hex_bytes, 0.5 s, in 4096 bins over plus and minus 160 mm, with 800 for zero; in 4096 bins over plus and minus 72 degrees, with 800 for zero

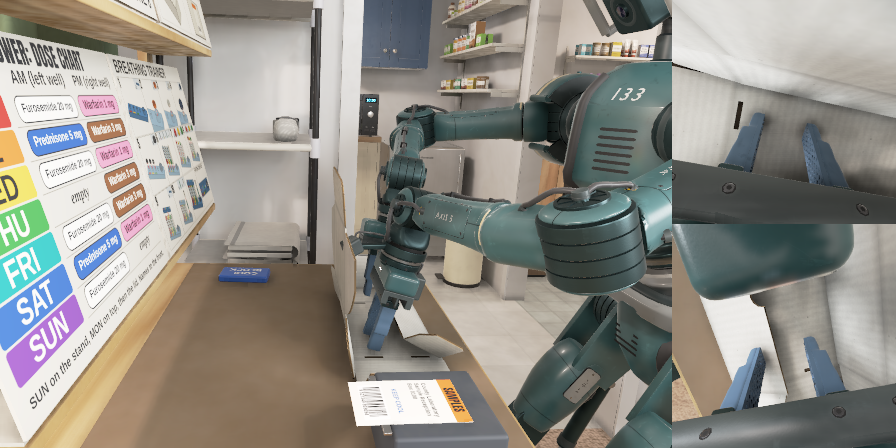R 92 333 855, -15 98 -14, -98 -16 -7, 41. L 70 362 738, -27 96 -2, -7 0 100, 40. Base. Camera 387, 1 24 97, 100 -3 0

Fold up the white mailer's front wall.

800800800800800800A2F800800800800800800A2E800800800
